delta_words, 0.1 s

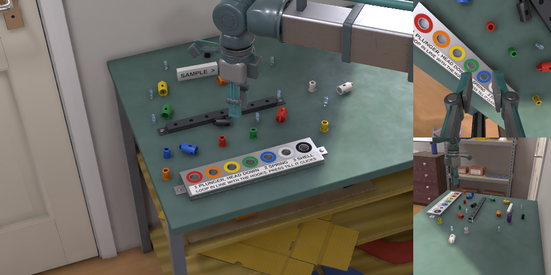R 21 916 1109, 0 100 0, 40 0 92, 25. Base. Camera 1059, -3 67 74, 100 5 0

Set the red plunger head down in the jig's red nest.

R right 7 down 16 away 9 cw 3 B500500500
